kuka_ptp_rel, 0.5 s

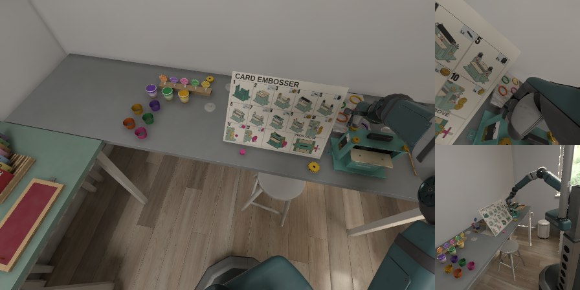R joints -37 44 76 22 0, 609 436 1022, 0 0 -100, 80 60 0, 0, tips 21 44 80, 17 48 125, 6 44 75. Torso joints 681. Base. Head 64 58. Camera -30 236 1618, 23 48 -85, 90 -43 0

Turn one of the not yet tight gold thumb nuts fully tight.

PTP_REL {A1 0.99, A2 1.12, A3 -0.33, A4 -0.66, A5 -0.41}
SET_base({forward -0.4, left 0.0, turn_left 0.02})
